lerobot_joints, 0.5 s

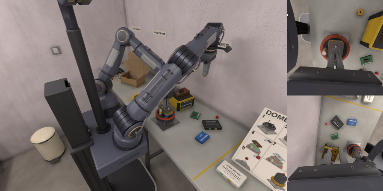R joints -4 42 25 46 -36 101 -88, 579 -171 1201, 0 0 -100, -95 -31 0, 24. L joints -39 44 6 99 -23 54 -30, 372 -73 996, 0 0 -100, 100 0 0, 5. Torso joints 573. Base. Camera -90 -644 1548, 40 74 -54, 86 -51 -7
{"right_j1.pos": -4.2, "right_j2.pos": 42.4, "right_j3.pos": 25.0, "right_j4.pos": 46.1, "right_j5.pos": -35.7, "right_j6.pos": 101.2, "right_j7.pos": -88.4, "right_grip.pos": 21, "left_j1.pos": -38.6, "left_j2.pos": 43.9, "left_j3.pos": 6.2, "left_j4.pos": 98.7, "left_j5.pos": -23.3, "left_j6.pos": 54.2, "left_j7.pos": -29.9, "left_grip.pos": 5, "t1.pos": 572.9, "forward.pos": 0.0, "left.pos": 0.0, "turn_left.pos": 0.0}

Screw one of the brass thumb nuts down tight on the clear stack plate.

{"right_j1.pos": -4.3, "right_j2.pos": 42.5, "right_j3.pos": 25.0, "right_j4.pos": 45.8, "right_j5.pos": -35.7, "right_j6.pos": 101.3, "right_j7.pos": -88.5, "right_grip.pos": 1, "left_j1.pos": -38.6, "left_j2.pos": 44.5, "left_j3.pos": 6.1, "left_j4.pos": 98.6, "left_j5.pos": -23.4, "left_j6.pos": 53.7, "left_j7.pos": -29.8, "left_grip.pos": 0, "t1.pos": 572.6, "forward.pos": 0.0, "left.pos": 0.1, "turn_left.pos": 0.0}
